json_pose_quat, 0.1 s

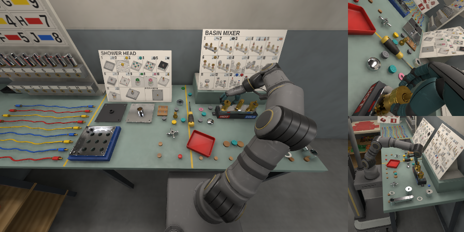R 471 -131 895, 5 1 -100, 18 98 2, 30, tips 13 18 104, 21 58 105, 6 62 105. Base. Head 0 50. Camera 16 158 1331, 64 0 -77, 0 -100 0
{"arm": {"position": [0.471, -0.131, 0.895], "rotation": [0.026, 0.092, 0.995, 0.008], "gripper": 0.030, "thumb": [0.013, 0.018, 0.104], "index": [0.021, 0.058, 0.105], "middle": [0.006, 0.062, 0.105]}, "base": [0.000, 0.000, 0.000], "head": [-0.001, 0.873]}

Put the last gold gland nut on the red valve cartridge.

{"arm": {"position": [0.472, -0.130, 0.893], "rotation": [0.027, 0.192, 0.981, 0.006], "gripper": 0.015, "thumb": [0.014, 0.040, 0.097], "index": [0.019, 0.051, 0.103], "middle": [0.005, 0.049, 0.101]}}
